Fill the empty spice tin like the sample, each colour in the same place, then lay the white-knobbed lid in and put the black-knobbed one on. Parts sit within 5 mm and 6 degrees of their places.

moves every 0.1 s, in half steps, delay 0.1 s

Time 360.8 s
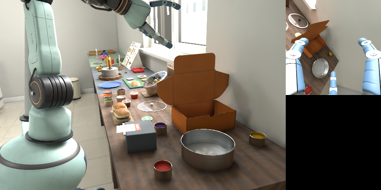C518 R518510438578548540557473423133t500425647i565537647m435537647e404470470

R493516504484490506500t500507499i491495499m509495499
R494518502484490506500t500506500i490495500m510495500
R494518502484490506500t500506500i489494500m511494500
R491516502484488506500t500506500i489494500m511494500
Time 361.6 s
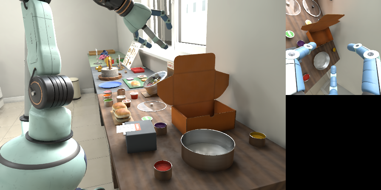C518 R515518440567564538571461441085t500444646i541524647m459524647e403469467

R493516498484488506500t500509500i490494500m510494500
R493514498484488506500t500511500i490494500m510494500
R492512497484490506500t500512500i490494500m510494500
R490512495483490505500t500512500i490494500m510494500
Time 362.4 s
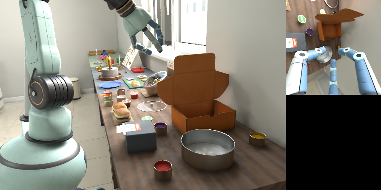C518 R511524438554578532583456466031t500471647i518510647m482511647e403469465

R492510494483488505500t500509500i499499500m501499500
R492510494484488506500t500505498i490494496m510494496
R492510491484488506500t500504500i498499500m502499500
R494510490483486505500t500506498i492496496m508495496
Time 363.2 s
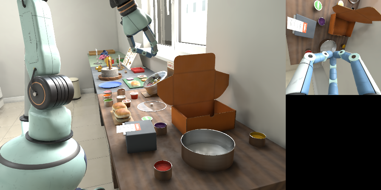C518 R507529434543588519590457494004t500488645i508504643m492504643e403468462

R494506487483486505500
R494504487483488505500
R495502486484488506500
R497502487484486506500
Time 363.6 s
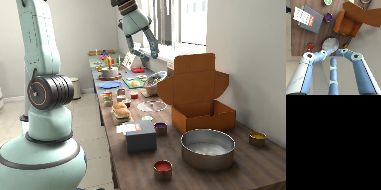C518 R506530431538592512591461508016t500483647i514508646m486508646e403468461

R497502487483486505500
R495500486481488503500
R497500484483488505500
R499502484484488506500
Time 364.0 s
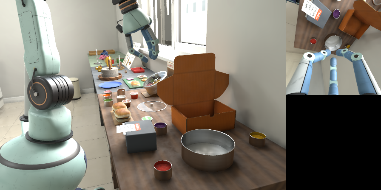C518 R505530428534594503591466523017t500483647i514508646m486508646e403467460

R506506471483490507500
R516510451480494510500
R527518431476496516500
R533526417473496518500
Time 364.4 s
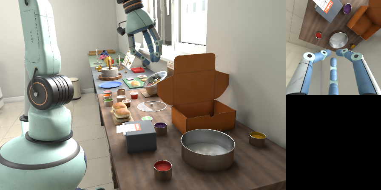C518 R507532419528596492591476533017t500483647i514508646m486508646e407466458

R534542418476500516500
R531556427479502513500
R526572442482504510500
R521584454488504508500
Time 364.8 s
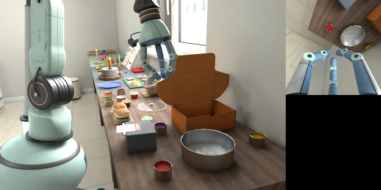C518 R513542402516596477593493536017t500483647i514508646m486508646e423466452

R515594465491502505500
R510596475493500504500
R507600483494500502500
R505598488496502501500
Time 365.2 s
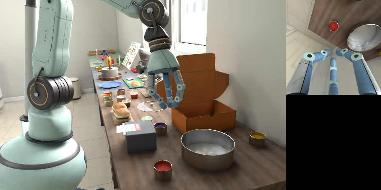C518 R516562395512595471594499535017t500483647i514508646m486508646e435467446

R503600492
R503598497
R501592499
R500580500
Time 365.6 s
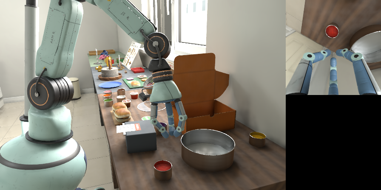C518 R517584394511595470594500534017t500483647i514508646m486508646e446470442

R500560500
R500536500
R499518501
hold
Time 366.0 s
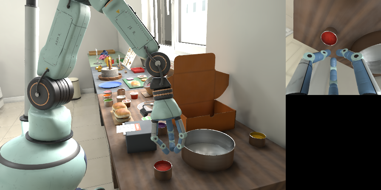C518 R517595394511595470594500534017t500483647i514508646m486508646e455473439

hold
hold
R499516501
R498534504
R500544506
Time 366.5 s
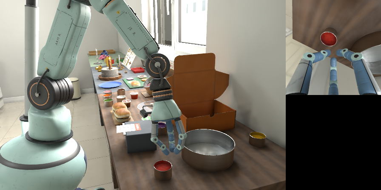C518 R517597394512595470594500535017t500483647i514508646m486508646e456474439

R500544506
R499540501
R500530500
R500516500
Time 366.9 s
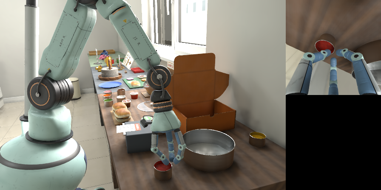C518 R517606395511595470594500535017t500483647i514508646m486508646e462477437

hold
R500504500
Rt500505500i496498500m504498500
hold
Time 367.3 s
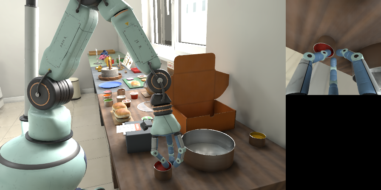C518 R517608395511595470594500535016t500484646i514508646m486508646e463478437

Ri496498500m504498500
Rt500504500i496497500m504497500
Rt500504500i496497500m504497500
Rt500504500i496497500m504497500
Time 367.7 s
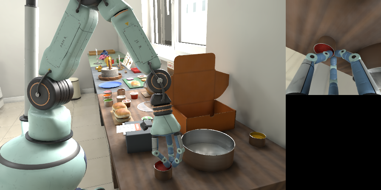C518 R516608395511595470594500535006t500490646i510506647m490506647e463478437

Rt500504501i500500499m500500499
Rt500505497i491495494m509495494
Rt500512493i483489488m518489488
Rt500517488i477485482m524485482
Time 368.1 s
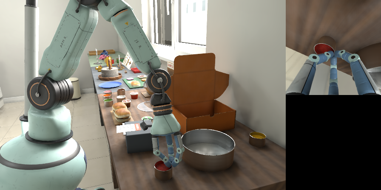C518 R517608395511595470594500535001t500492646i507506646m493506646e463478437

R500498500i479486484m520486485
R500478500i479487484m518487486
R500454500t500514491i482489487m515488489
R499446501t500512493i485491490m511490492
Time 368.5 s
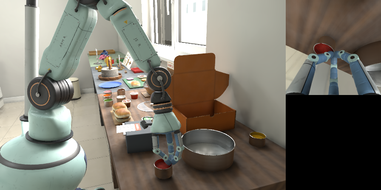C518 R517605395511595470594500535000t500493646i506504645m495504645e462477437

R499452501
R500472500t500514492i483490488m513489490
Rt500516490i481488486m515488488
Rt500518489i479487484m517486486
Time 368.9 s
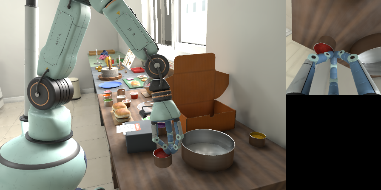C518 R517596395512595470594500535000t500492646i506504645m495504645e455474440

hold
R500496500500498500500
R505478503499492501500
R512462505499484501500
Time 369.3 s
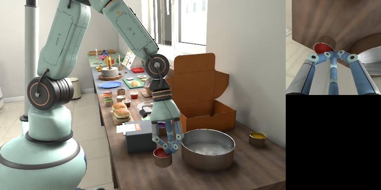C518 R517596395512595470593500536000t500492646i506504645m495504645e455474440

R529466512499464501500
R544482517500444503500
R551494519500436503500
R551498519499434501500t501516490i482489487m513487489
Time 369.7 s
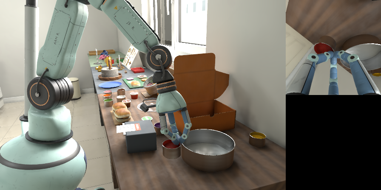C518 R524590398519595474578502563000t500492646i506504645m495504645e452472441

R550500520499434501500t501514491i485490489m511489491
R551502519500434500500t501513492i486491490m509489492
R551502519500434500500t501514491i485490489m511489491
R551500519497432500500t501516490i482489487m513488490
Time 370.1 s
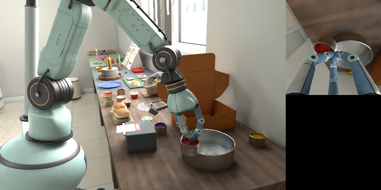C518 R536590402529595485539503592000t500492646i506504645m494503645e456474439

R551500519497432500500t501515491i484490489m511489491
R551500519499434499500t501516490i483489487m513488490
R546500515499442499500t501518489i481488485m515487488
R535500512499454499500t501517490i482489487m513487490
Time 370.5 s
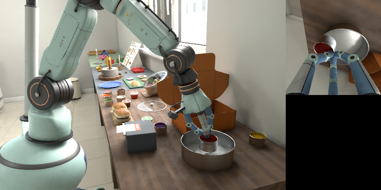C518 R547590407533595499492504600000t500492646i506504645m494503645e462478436

R519500507499474499500t501514492i486491490m509489493
Rt501514492
Rt501514492
Rt501514492
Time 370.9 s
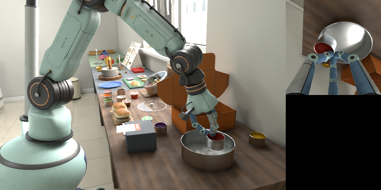C518 R550590408533594503476505597000t500492646i506504645m494503645e465480435

R500500500
R500500500500498500500
R501506501
R504516499497500500500
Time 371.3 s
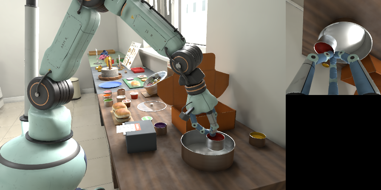C518 R550590408533594503475505597000t500492646i505504645m494503645e465480435

R507524499496502498500
R503528500
R500530500t501514492m509490493
R500532500t501514491
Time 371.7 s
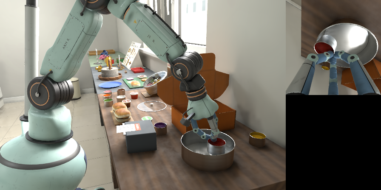C518 R551596408533594501476507597000t500492646i505504645m494503645e468481434

R500534500t501514491
R500536500t501514491
R501532499t501514491
R500524497t501514491
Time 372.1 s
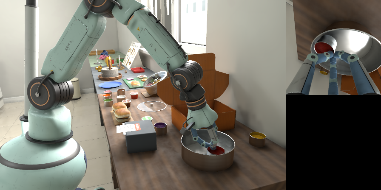C518 R551603408533594501476507597000t500492645i505504645m494503645e472484433

R500516497t501514491
Rt501514491m508489493
Rt501514491
Rt501514492
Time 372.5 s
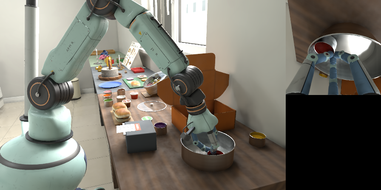C518 R551606407533594501476507597000t500492645i505504645m494503645e474486432

Rt501515492i487491491m508490494
R500502500t501515492i487490491m509491494
R501506499t501515492
R501506499t501508496i494495496m505495497
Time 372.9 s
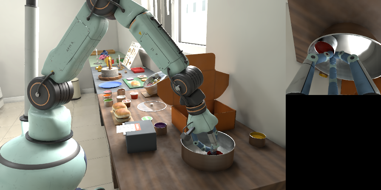C518 R551606407533594501476507597000t500491646i505504645m493502646e474486432

Rt500500499i500500499m500500499
Rt500498500i502501500m498501500
Rt500498500
hold
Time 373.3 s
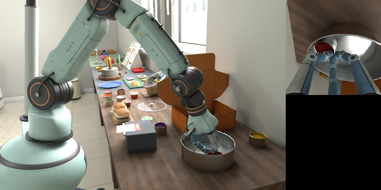C518 R551607407533594501476507597003t500489646i507506645m491504646e474486432

hold
R500498500
R501494499
R501480499
R499462499
R497438500i501500500m499501500
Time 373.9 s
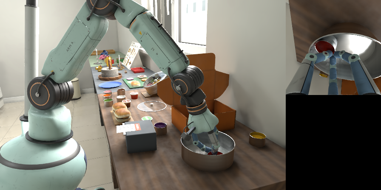C518 R552605407533594501476507597004t500489646i507506645m491504646e473486432

R500414500i503501500m498502500
R500398500t500499500i503501501
R499390501i503501501
R500386503i502500501m499502500
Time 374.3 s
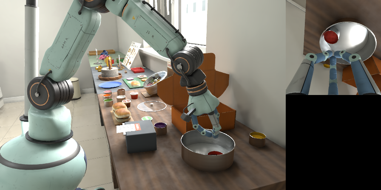C518 R552588407534594501476507597006t500488646i509506645m490505646e465479435

R501388504t500499501i502500501m499501501
R501388507
R501392510
R502390514
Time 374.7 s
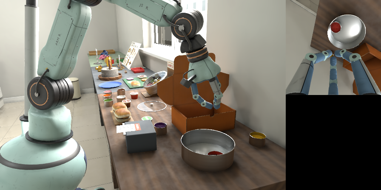C518 R552566408534594501476507597009t500487647i511506646m489506646e455474438

R503390519
R504394529
R505400539
R510414556t500499500m500501500
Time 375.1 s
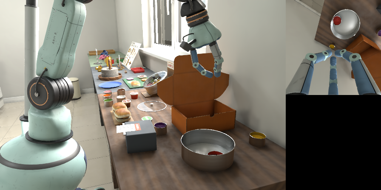C518 R552539412534594501476507597010t500487647i511506647m488506647e450471441

R512442580499502501500
R516470599500502503500
R518488607501502501500
R518498607503502500500i501501500m499500500
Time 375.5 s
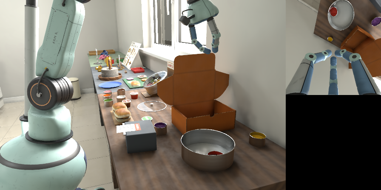C518 R555526429533595500477508597011t500486647i511506647m488507647e448471444

R516502609506502500500
R518500610507500502500
R518500610507500502500
R518502610508500500500t500499500i501500500
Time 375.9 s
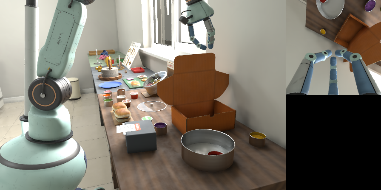C518 R558525452532595502478505597012t500486647i512507647m488507647e451472448

R518502607508500500500
R518500607508500500500
R516500609506502500500
R518500610506502500500t500499500i501501500m499501500
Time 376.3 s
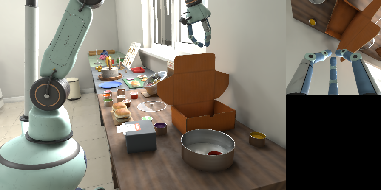C518 R562525476531595507479500598013t500485647i513507647m488507647e458476454

R518500610
R518502610501502499500
R518506610
R517526600499502499500i501500500m499500500
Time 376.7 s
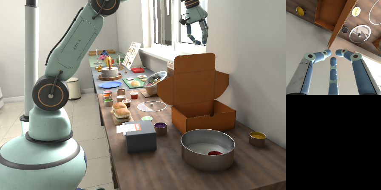C518 R565525501531595508480498598015t500484647i513508647m487508647e467484463

R515560580
R511586560
R507600542499500499500
R504606529
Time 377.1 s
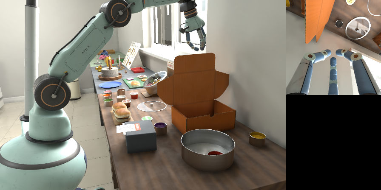C518 R568537519532595507481499598016t500484647i514508647m486508647e474494473

R503612519500502500500
R502610511
R502612509
R501610507
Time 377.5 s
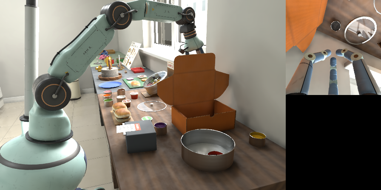C518 R569558523532595506482500598016t500484647i514508647m486508647e475496475

R500608503
R500608500
R501602499
R501584499
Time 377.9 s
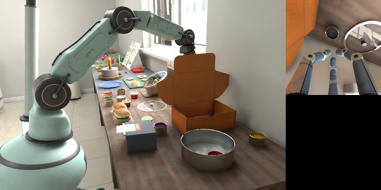C518 R569585524532595506482500598016t500484647i514508647m486508647e478500477

R500554500
R500530500
hold
R500502500
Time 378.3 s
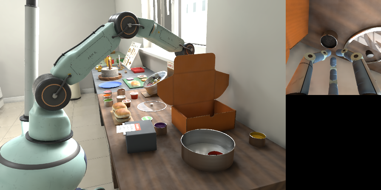C518 R569598524532595506482500598016t500484647i514508647m486508647e481505479

hold
hold
R498512504
R497526505
R497534505
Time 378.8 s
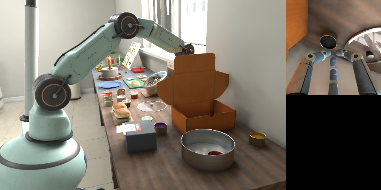C518 R569599525532595506482500598016t500484647i514508647m486508647e481505479

R498536504
R499532501
R500526500
R500514500
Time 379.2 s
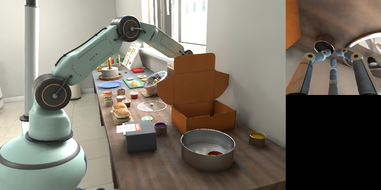C518 R568606526532595506482500598016t500484647i514508647m486508647e482508481

Rt500499500
hold
Rt500504500i495498500m505497500
hold
R499504501500500500500i495498500m505497500
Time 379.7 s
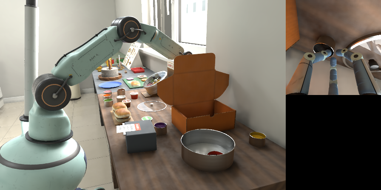C518 R568608525532595506482500598014t500485646i514508647m486508647e483509481

Rt500504500i495497499m506497499
Rt500504501i495497500m506497500
R500504500m501499499
Rt500501500i500499500m502498499
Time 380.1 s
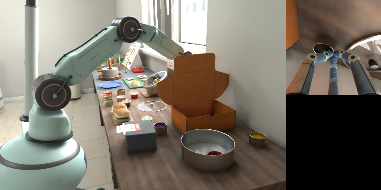C518 R568608526532594506482500598004t500490646i508505646m492505647e482509481

Rt500507496i491494494m511493493
Rt500514491i482489486m519488486
Rt500519488i477486481m524485481
R500500500
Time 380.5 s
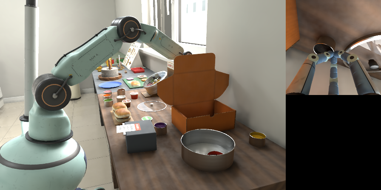C518 R568608525532594506482500598000t500492646i506504646m495504646e482509481

R500480500m521486483
R500456500t500515491i481489485m519487485
R500446500t500512493i484491489m516489489
R499452501
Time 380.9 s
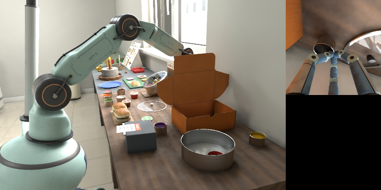C518 R568602525532595506482500598000t500492646i506504646m495504646e481507480

R500472500t500513493i483490488m517489488
R500490500t500515491i481489486m519488485
Rt500517490i479487484m521486483
Rt500518489i478487483m522486482
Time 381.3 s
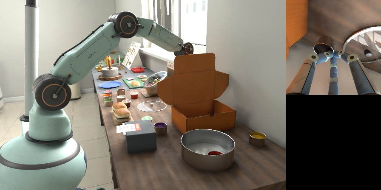C518 R568597525532595506482500598000t500492646i506504646m495504646e480504479

R500496500
R500476500
R500452500
R500424500
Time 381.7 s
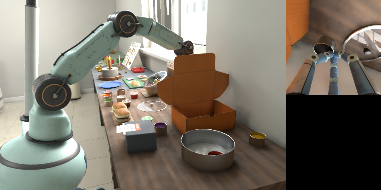C518 R568593526532595506482500598000t500492646i506504646m496504646e479503479

R497404500
R492392497
R488390495500502500500
R476390492499504501500
